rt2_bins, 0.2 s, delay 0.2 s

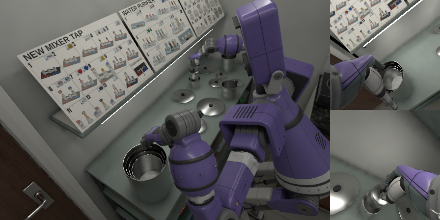R 629 -333 148, 8 -1 -100, 99 -13 8, 8, tips 15 34 124, 23 56 125, 6 58 125, -10 43 56. L 304 408 301, 0 0 -100, -100 0 0, 96, tips 15 12 123, 21 -106 124, 4 -106 125, -13 -107 122. Base. Camera -6 701 847, 52 -55 -65, -79 -60 -11

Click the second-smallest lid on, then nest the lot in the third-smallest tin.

0 127 128 120 130 130 130 255 128 128 128 128 128 128 128 128 128 128 128 128 128 128 128 128 128 128 0 128 128 128 128 128 128 128 128 128 128 128 128 128 128 128
